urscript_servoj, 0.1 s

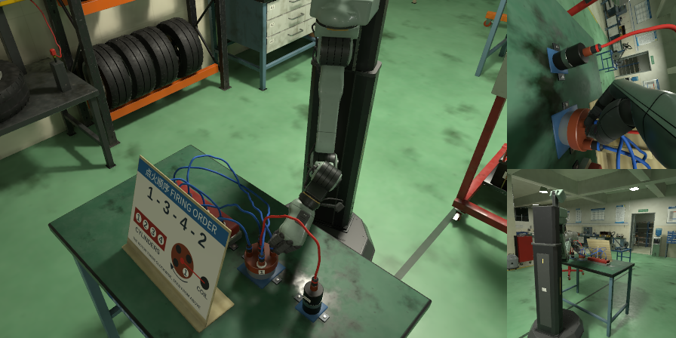R joints -18 24 107 -30 -90 -17, 683 66 902, 12 -54 -83, 98 21 1, 0, tips 14 42 148, 25 52 145, 7 52 89, -14 48 79. Torso joints 553. Base. Camera 1470 388 1920, -68 -35 -64, -44 90 -1
servoj([-0.3100, 0.4116, 1.8623, -0.5241, -1.5716, -0.3007])
rq_move(255)
set_thumb([0.014, 0.042, 0.148])
set_index([0.025, 0.052, 0.145])
set_middle([0.007, 0.052, 0.089])
set_ring([-0.014, 0.048, 0.079])
set_torso([0.553])
set_base([0.000, 0.000, 0.0000])

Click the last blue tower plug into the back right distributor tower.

servoj([-0.2995, 0.4154, 1.8566, -0.5167, -1.5701, -0.3081])
rq_move(239)
set_thumb([0.019, 0.042, 0.149])
set_index([0.020, 0.081, 0.151])
set_middle([0.007, 0.053, 0.090])
set_ring([-0.014, 0.048, 0.080])
set_base([0.000, 0.000, -0.0007])
